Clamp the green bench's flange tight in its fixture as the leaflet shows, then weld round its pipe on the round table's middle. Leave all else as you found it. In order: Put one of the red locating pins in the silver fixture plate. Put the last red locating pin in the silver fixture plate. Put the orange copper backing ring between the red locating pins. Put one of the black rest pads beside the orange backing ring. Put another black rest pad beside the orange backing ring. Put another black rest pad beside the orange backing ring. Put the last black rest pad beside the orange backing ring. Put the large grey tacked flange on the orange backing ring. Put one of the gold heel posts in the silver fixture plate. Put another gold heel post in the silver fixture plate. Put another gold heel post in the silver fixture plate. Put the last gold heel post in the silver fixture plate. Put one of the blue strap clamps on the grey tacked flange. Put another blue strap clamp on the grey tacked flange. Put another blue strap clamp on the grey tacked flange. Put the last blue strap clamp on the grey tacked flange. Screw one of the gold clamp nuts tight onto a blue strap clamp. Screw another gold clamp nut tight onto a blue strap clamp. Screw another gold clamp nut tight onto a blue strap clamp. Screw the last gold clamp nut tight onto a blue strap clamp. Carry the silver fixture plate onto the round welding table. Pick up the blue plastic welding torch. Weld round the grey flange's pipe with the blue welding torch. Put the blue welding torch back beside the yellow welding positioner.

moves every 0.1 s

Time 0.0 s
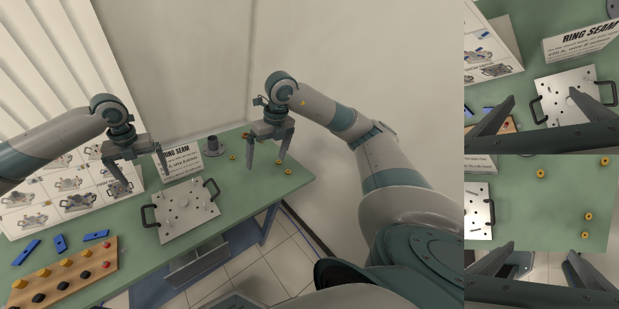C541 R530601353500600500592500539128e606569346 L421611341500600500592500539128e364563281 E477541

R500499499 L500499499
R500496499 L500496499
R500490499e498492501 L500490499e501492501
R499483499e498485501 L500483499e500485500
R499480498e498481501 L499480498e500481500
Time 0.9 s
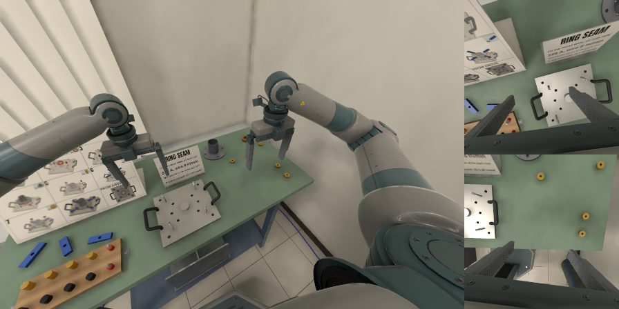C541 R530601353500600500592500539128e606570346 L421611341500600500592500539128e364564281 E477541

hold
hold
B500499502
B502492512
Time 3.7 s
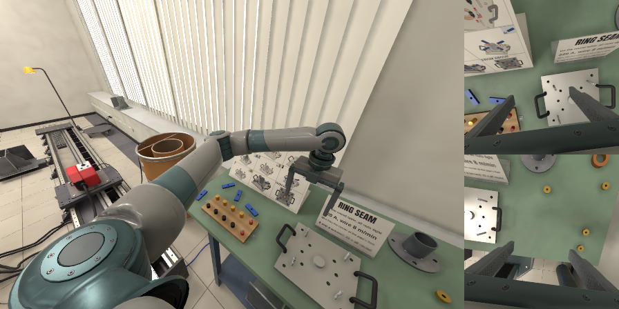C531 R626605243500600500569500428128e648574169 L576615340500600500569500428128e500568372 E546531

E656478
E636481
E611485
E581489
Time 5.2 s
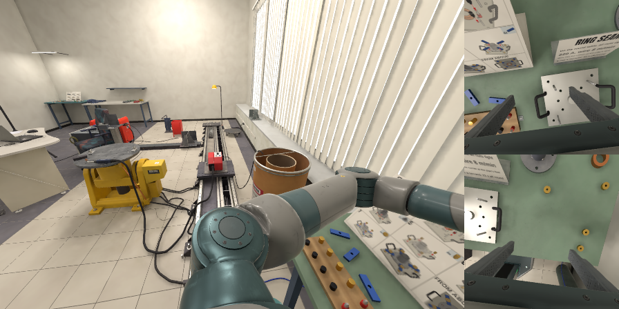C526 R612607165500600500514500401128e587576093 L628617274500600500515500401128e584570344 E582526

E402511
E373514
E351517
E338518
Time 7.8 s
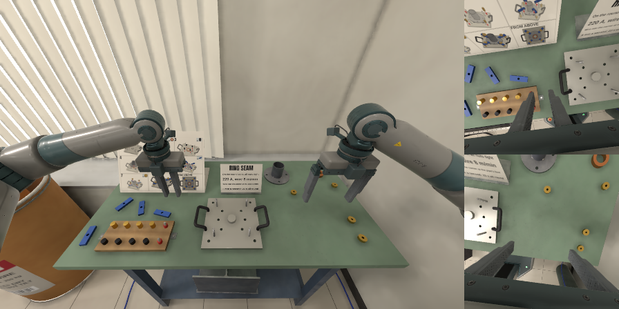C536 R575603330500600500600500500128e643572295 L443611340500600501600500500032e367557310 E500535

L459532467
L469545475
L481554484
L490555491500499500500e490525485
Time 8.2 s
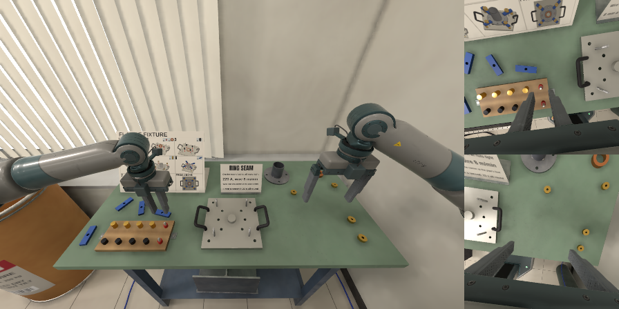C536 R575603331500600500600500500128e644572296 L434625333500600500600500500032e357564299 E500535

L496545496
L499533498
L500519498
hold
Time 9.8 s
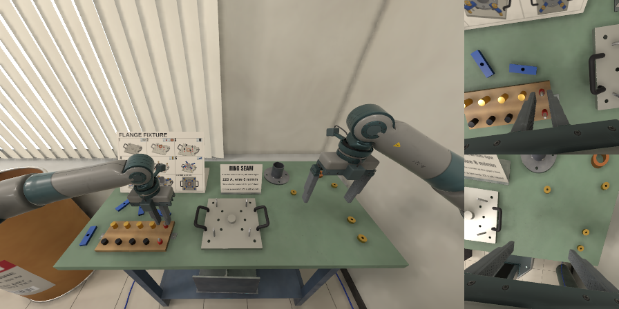C536 R575603331500600500600500500128e643572296 L433641332500600500600500501026e356572297 E500535

L500523499
L500518499
hold
hold
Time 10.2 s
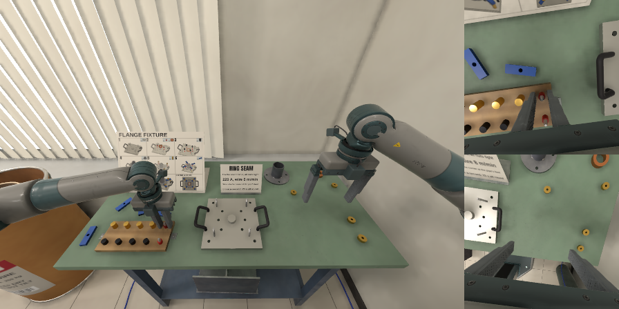C536 R575603331500600500600500500128e643572295 L433646332500600500600500501026e356575296 E500535

L500501499
L500500499500501500495
hold
hold
hold
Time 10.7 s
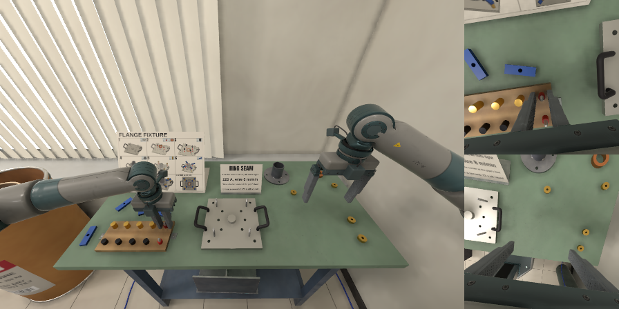C536 R575603331500600500600500500128e643572295 L433647332500600500600500500023e356575296 E500535

hold
hold
L500499499501500500479
hold
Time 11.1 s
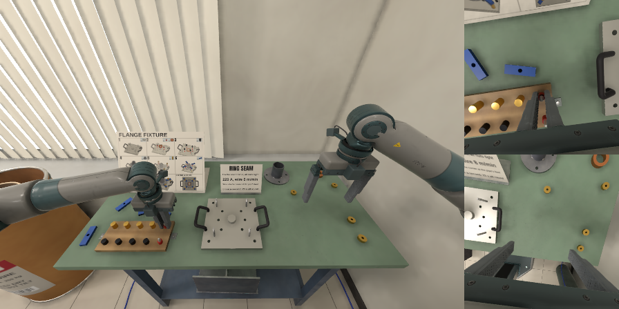C536 R575603331500600500600500500128e643572295 L433647332500600500600500500014e356575296 E500535

hold
hold
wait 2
L500497499
L500491499
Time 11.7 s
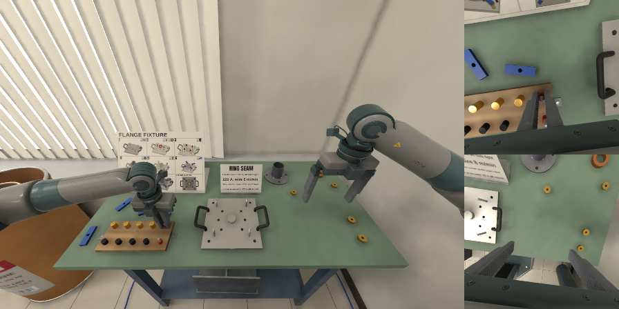C536 R575603331500600500600500500128e643572295 L433646332500600500600500500014e356575296 E500535

L500483499
L502471499
L507463500
L522462503
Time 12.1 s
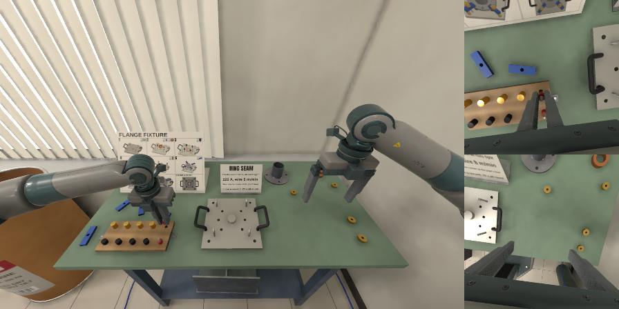C536 R575603331500600500600500500128e644572296 L434638332500600501600500501014e356572297 E500535

L539467505e532488537
L556478507499500500500e546493548
L566488509e556498552
L571496510e562502551
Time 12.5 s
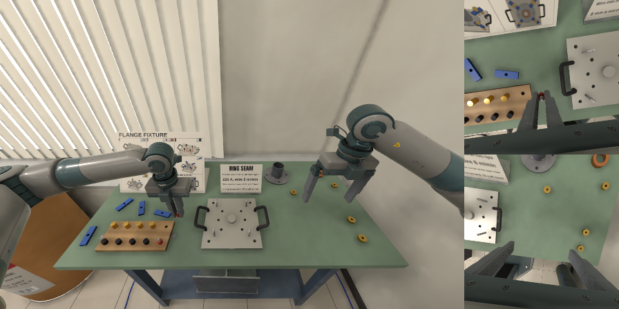C536 R575603331500600500600500500128e643572295 L451631335500600500600500501014e368569310 E500535

L573499509
L573500509
L570504509
L561516508
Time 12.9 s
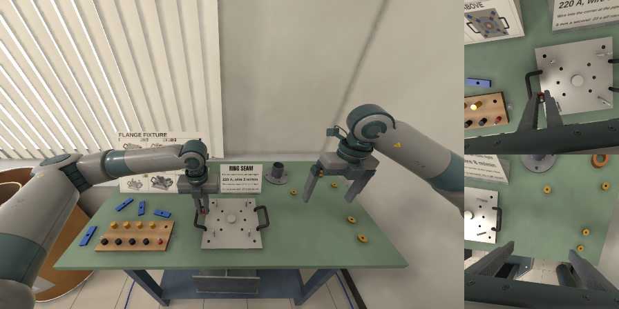C536 R575603330500600500600500500128e643572295 L474632338500600499600500501014e388571324 E500535

L548529506
L530534503
L515531501
L505520500
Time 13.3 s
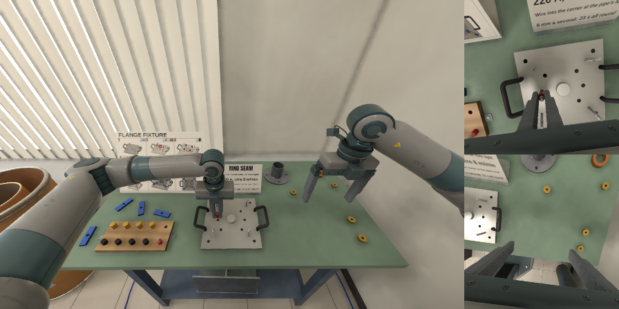C536 R575603330500600500600500500128e643572295 L484642340500600500600500501014e400577328 E500535

hold
hold
hold
hold
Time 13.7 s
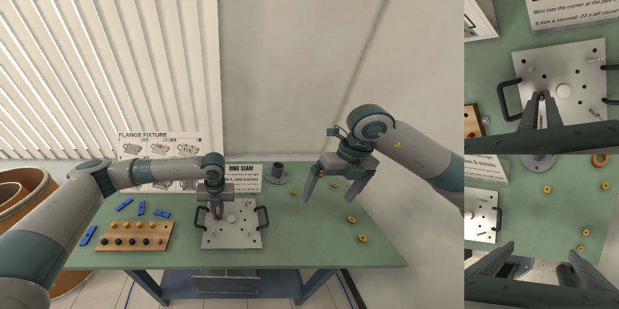C536 R575603330500600500600500500128e643572295 L484643340500600500600500501014e400579328 E500535

hold
hold
hold
L498499499
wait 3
L499500499
L499501498
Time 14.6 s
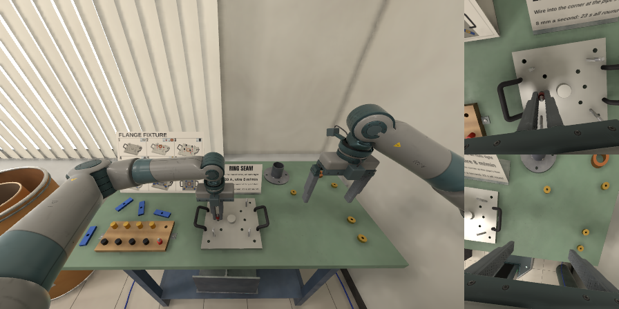C536 R575603330500600500600500500128e643572295 L484643340500600500600500501014e400579328 E500535

L498503498
L498504498
L499505499
L499506499
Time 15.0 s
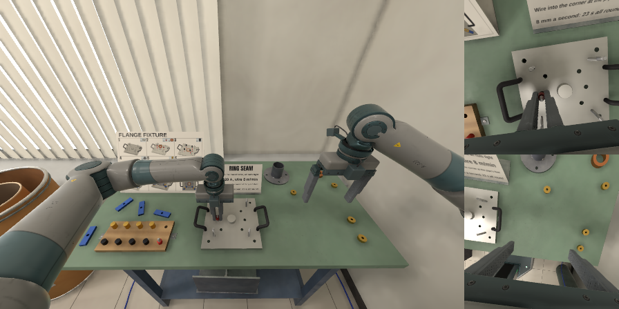C536 R575603330500600500600500500128e643572295 L484645340500600500600500501014e400580328 E500535

L499506499
L499506499
L499505499
L499505499
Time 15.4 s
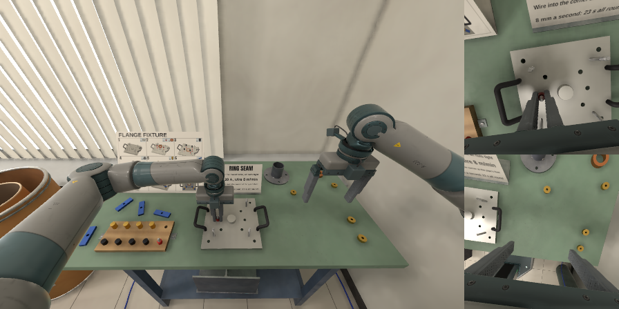C536 R575603330500600500600500500128e643572295 L484647340500600500600500501014e400581327 E500535

L499505499
hold
hold
hold
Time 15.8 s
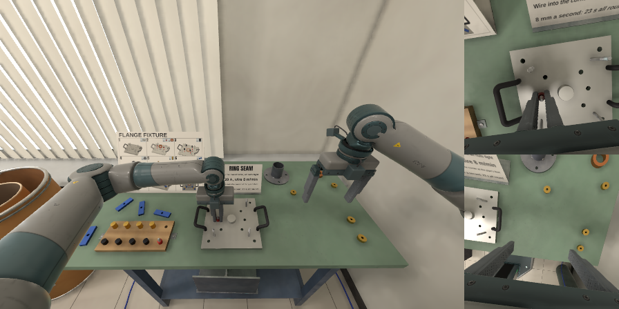C536 R575603331500600500600500500128e643572296 L484647340500600500600500501014e400582328 E500535

L499499500
hold
hold
hold
hold
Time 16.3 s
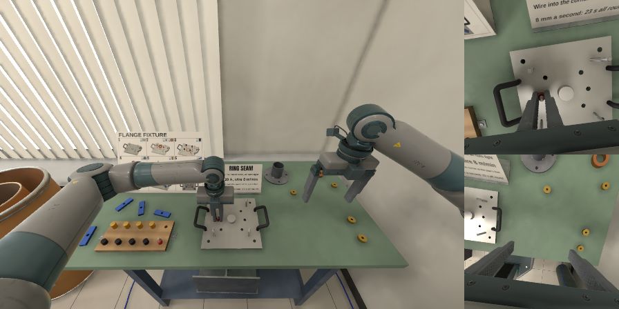C536 R575603330500600500600500500128e643572295 L484647340500600500600500501014e400581327 E500535

L499500499500500500515
L499500499500500500509
hold
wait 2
L499500498
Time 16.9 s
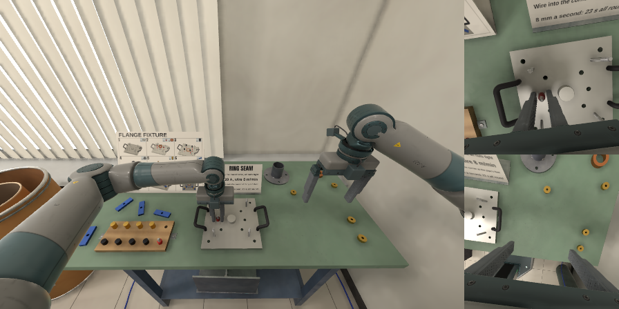C536 R575603330500600500600500500128e643572295 L484648340500600500600500501023e400582327 E500535

L499498498
L499489498
L497476498
L493459496
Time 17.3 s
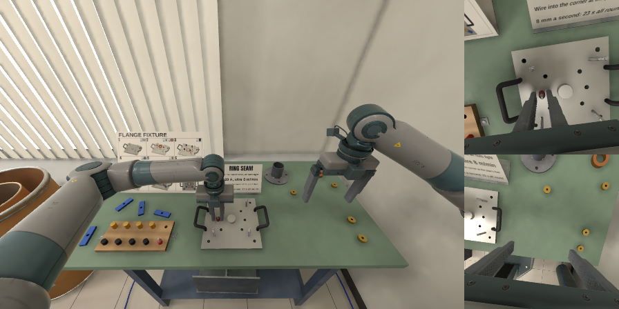C536 R575603330500600500600500500128e643572295 L484644340500600500600500501023e400580328 E500535

L483451492
L467456485
L451468478
L439483473
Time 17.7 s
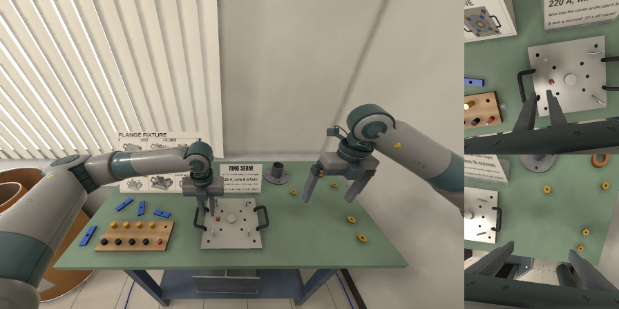C536 R575603330500600500600500500128e643572295 L473631335500600500600500501023e392573326 E500535

L434492470500500500503
L432498469e438493458
L433500469500500501503
L433500469
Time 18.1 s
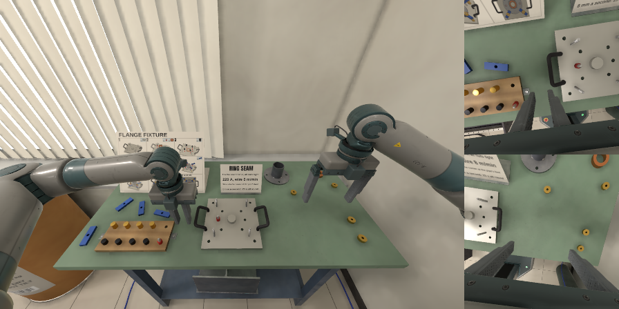C536 R575603330500600500600500500128e643572295 L453630326500600501600500501029e372570313 E500535

L436502470499500501503
L443509474
L455516479
L471521486
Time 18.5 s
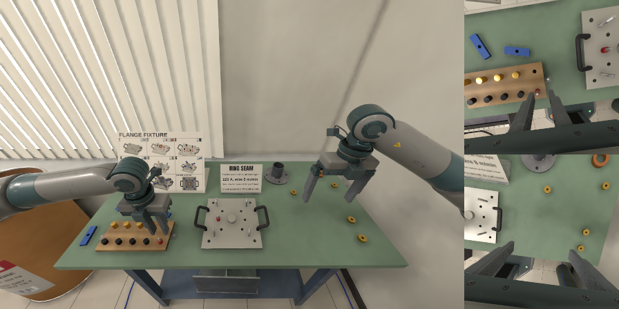C536 R576603331500600500600500500128e644572296 L435633318500600500600500500032e355570296 E500535

L485521492
L495515497
hold
hold
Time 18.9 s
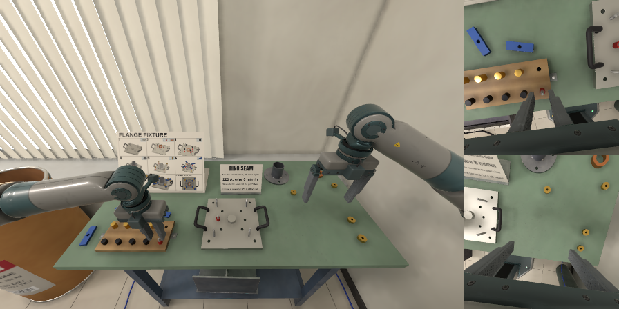C536 R575603331500600500600500500128e643572295 L433638317500600500600500500032e352572292 E500535

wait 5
L501499499
hold
hold
hold
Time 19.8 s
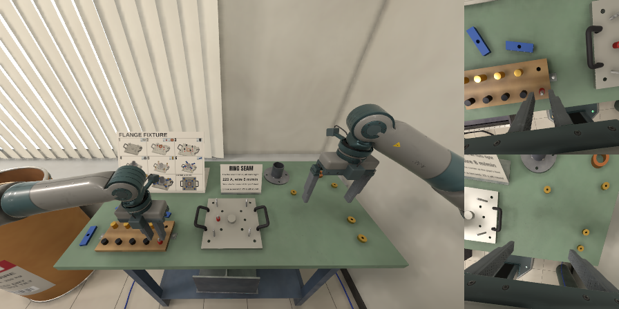C536 R575603331500600500600500500128e643572296 L433638317500600500600500500032e353572292 E500535

L500509499500500500496
L500519499500500500493
L501526499
L501525499
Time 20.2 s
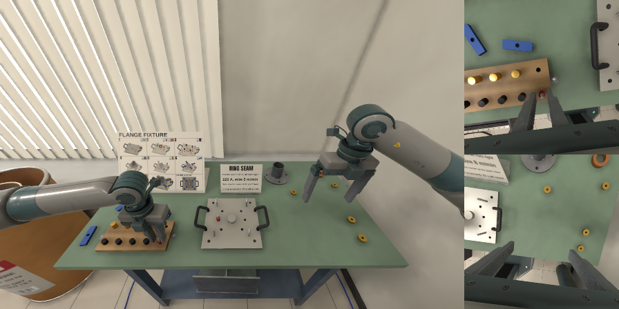C536 R575603331500600500600500500128e643572296 L433643317500600500600500501025e353575292 E500535

L501517499
L500509499
hold
L500500499501500500496
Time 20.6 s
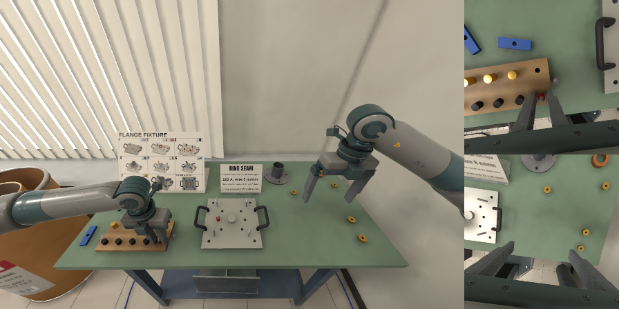C536 R575603331500600500600500500128e643572296 L434647317500600500600500500025e353577291 E500535

hold
hold
hold
L500499499500499500479
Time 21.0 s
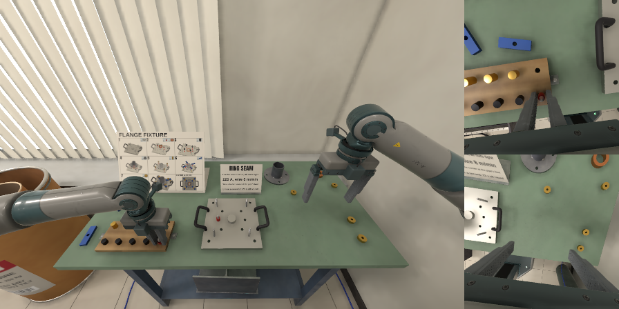C536 R575603331500600500600500500128e643572296 L434647317500600500600500500015e353577291 E500535

hold
hold
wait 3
L500498499
L500492499
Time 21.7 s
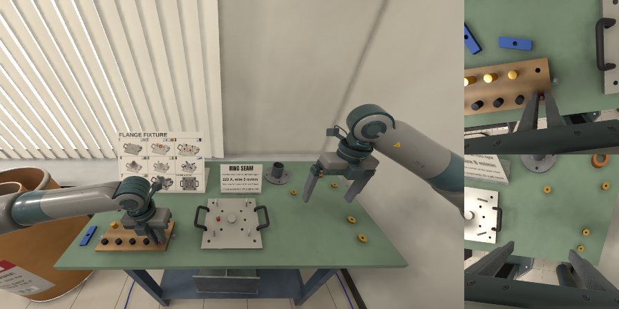C536 R575603331500600500600500500128e643572296 L434647317500600500600500501014e353577291 E500535

L500484500
L502472500
L506463501e504482511
L519458504e514478525
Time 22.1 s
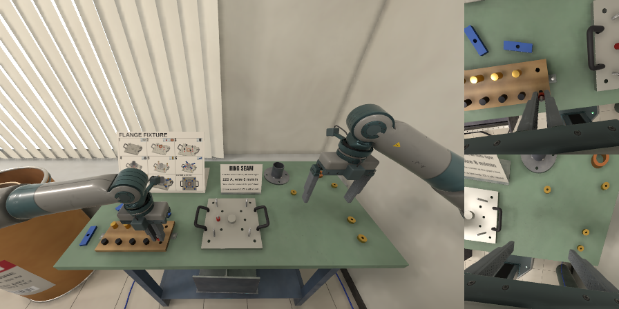C536 R575603331500600500600500500128e644572296 L435638318500600501600500501014e353574292 E500535

L533458509e528481539
L549468513e542490551
L560480517e553498556
L566491518e561502556
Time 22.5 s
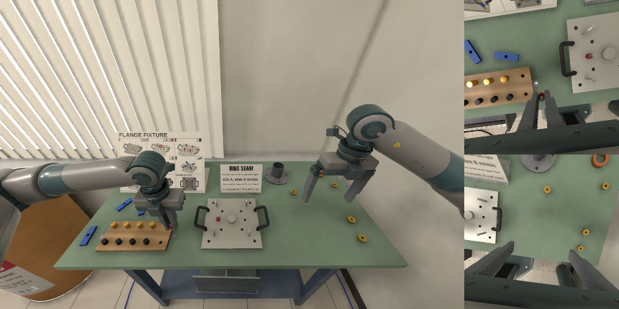C536 R575603331500600500600500500128e643572296 L449629322499600500600501501014e364570306 E500535

L568496519
L569498518
L569499518
L569499518
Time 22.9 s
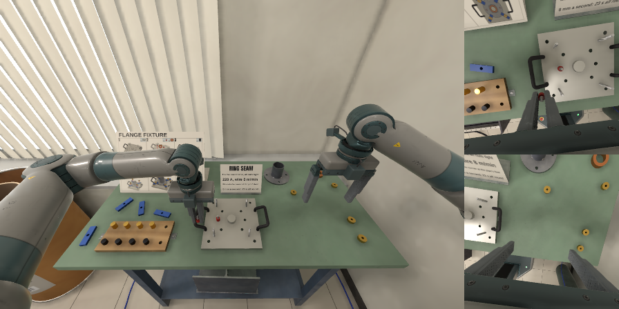C536 R575603330500600500600500500128e643572295 L471628328499600500600501501014e385570322 E500535

L568499519
L568499519
L568500519
L567505518
